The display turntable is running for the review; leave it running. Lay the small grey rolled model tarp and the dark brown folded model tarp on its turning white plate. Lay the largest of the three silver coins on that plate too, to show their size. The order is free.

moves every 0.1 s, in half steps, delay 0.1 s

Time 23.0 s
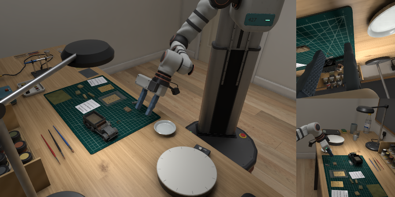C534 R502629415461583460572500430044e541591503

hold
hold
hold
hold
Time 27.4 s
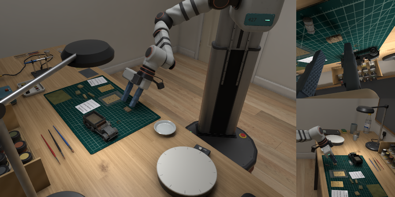C534 R486630429457582462566500425044e523569515

hold
hold
hold
hold
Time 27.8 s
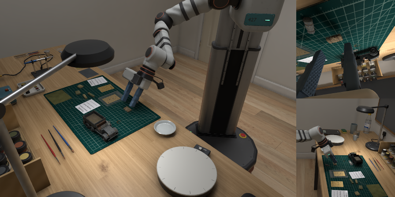C534 R486630429457582462566500425044e523569515

hold
hold
hold
hold
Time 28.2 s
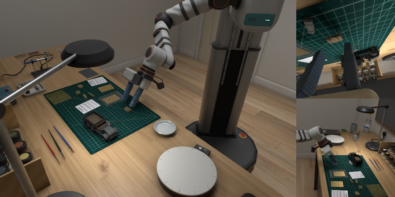C534 R486630429457582462566500425044e523569515

hold
hold
hold
hold
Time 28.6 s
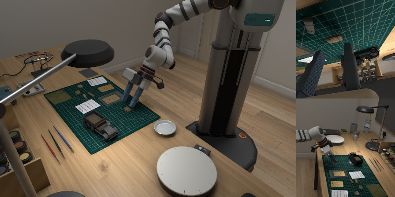C534 R486630429457582462566500425044e523569515

hold
hold
hold
hold
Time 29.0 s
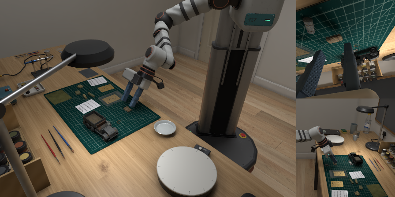C534 R486630429457582462566500425044e523569515

hold
hold
hold
hold
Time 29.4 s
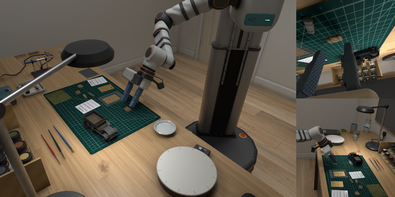C534 R486630429457582462566500425044e523569515

hold
hold
hold
hold
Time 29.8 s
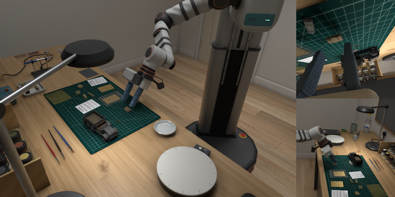C534 R486630429457582462566500425044e523569515

hold
R493514495
R489530492
R495526493
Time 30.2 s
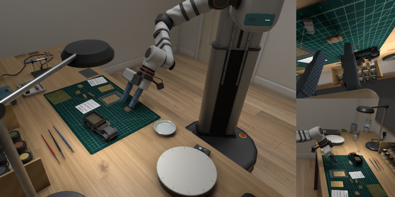C534 R486631429457582462566500425044e524572514

R501514496500498502500
R502504500
hold
hold
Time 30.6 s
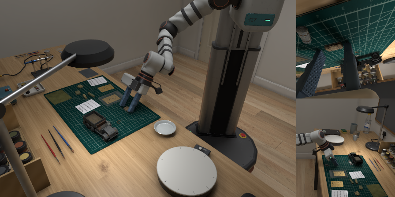C534 R485635427457582462567501425044e528578512

R502498500500500500481
hold
hold
hold
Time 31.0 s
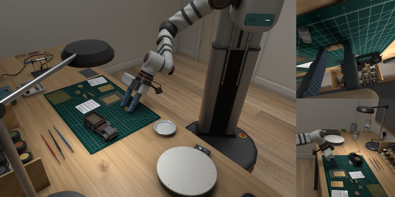C534 R485635427457582462567500425029e528578512

hold
R500490500
R500480500
R502466500
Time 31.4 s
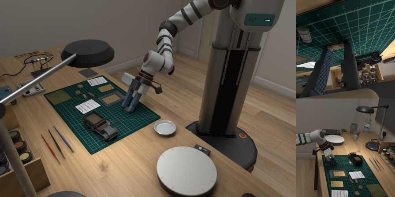C534 R485634428457582462566500425029e528577513

R502460500
R502474500500500500500
hold
R502498500
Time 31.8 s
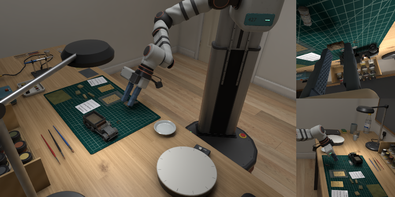C534 R485627428456582462566500425029e522568514

hold
hold
hold
hold
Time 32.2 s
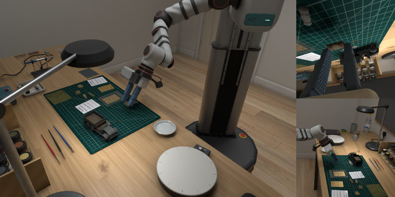C534 R485627427457582462566500425029e521567514

hold
hold
hold
hold
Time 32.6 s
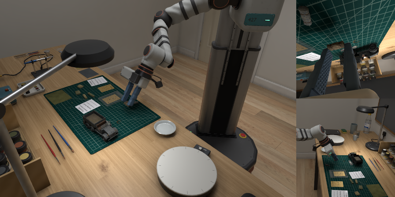C534 R485627427457582462566500425029e521567514

hold
hold
R519488475500492500500
R537478450500484500500
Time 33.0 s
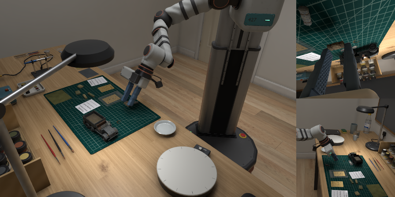C534 R485627427457582462567500426029e523570513

R551476432500478500500
R557478421500474500500
R561484416498474500500
R562490414498474500500
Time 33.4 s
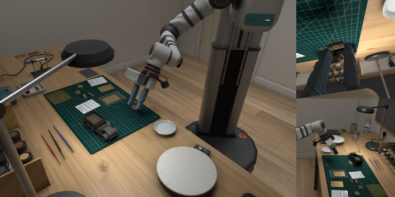C534 R496622411465582455579500439029e535586499

R562494414498472500500
R563498416500472500500
R563500416500474502500
R563498416498474502500
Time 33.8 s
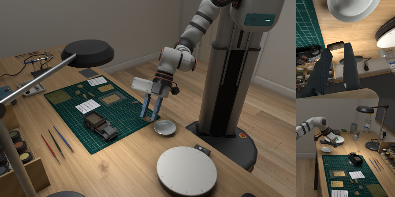C534 R508621394474582449589500455029e546591484

R561498418498472500500
R559500421498474500500
R554502426498478500500
R547504435500482500500
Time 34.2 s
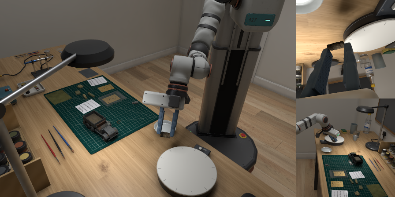C534 R524622373487582444597500477029e560586463

R539512448
R529518461
R516522482498500500500
R504522497
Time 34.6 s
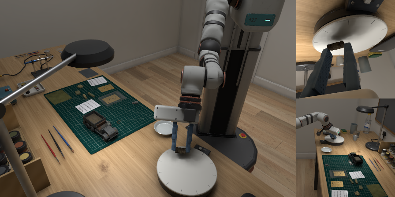C534 R532624362491582444599500484029e564581455

R497516505
hold
hold
hold
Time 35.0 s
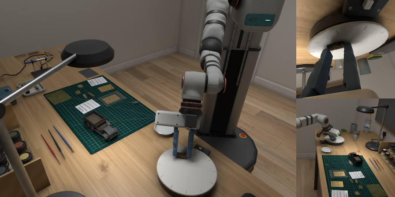C534 R532627362491582443599500484029e565580455

hold
hold
R502498502500500500513
hold
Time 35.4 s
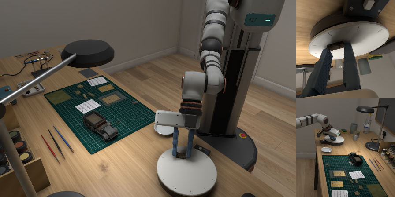C534 R532627362491582443599500484029e565580455

hold
hold
hold
R496482513500502502500
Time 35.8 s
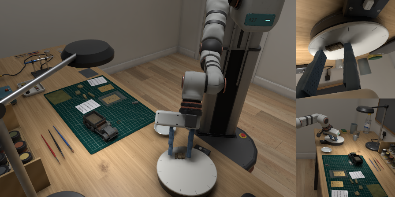C534 R532627362491582443599500484042e565580455

R488464528
R477468550500512500500
R466484570500526498500
R463494578498532500500
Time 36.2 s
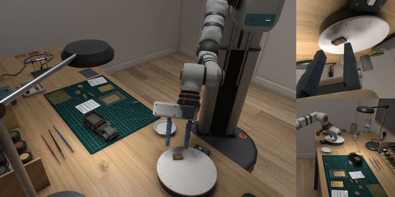C534 R528622370486582444597500476042e562588464

R461498580500534500496
R461500580500534500500
R463502578500534500493
R463502578500534500500
